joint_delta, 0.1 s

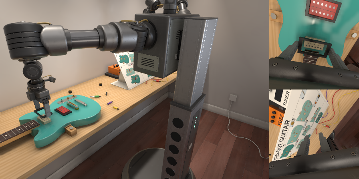R joints 138 52 -124 130 -76 25 -149, 399 -349 310, 0 0 -100, -74 -67 0, 28. L joints 104 77 -122 106 -72 -2 28, 386 543 100, 0 0 -100, -100 0 0, 87. Torso joints 744. Base. Camera -387 850 560, 54 -72 -43, -79 -61 3

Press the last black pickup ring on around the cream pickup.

R500501500500500500500500 L480500496490521490493491 B500500500
